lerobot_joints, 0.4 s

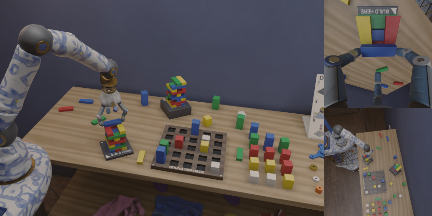R joints 57 25 24 109 -5 46 -127, 423 -246 129, 9 7 -99, -9 99 7, 83, tips 0 -51 147, 45 27 147, -40 23 146. Torso joints 525. Base. Camera -642 -711 915, 82 18 -54, 22 -98 0
{"j1.pos": 57.1, "j2.pos": 25.4, "j3.pos": 23.7, "j4.pos": 108.8, "j5.pos": -4.9, "j6.pos": 46.1, "j7.pos": -127.1, "grip.pos": 59, "thumb_x.pos": 0.0, "thumb_y.pos": -50.7, "thumb_z.pos": 146.6, "index_x.pos": 45.2, "index_y.pos": 27.0, "index_z.pos": 146.7, "middle_x.pos": -39.5, "middle_y.pos": 22.6, "middle_z.pos": 146.5, "t1.pos": 525.1, "forward.pos": 0.0, "left.pos": 0.0, "turn_left.pos": 0.0}

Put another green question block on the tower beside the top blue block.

{"j1.pos": 57.2, "j2.pos": 25.4, "j3.pos": 23.7, "j4.pos": 108.9, "j5.pos": -4.9, "j6.pos": 46.1, "j7.pos": -127.1, "grip.pos": 70, "thumb_x.pos": 0.0, "thumb_y.pos": -57.7, "thumb_z.pos": 146.6, "index_x.pos": 50.9, "index_y.pos": 29.9, "index_z.pos": 146.7, "middle_x.pos": -49.8, "middle_y.pos": 28.4, "middle_z.pos": 146.5, "t1.pos": 525.1, "forward.pos": 0.0, "left.pos": 0.1, "turn_left.pos": 0.0}
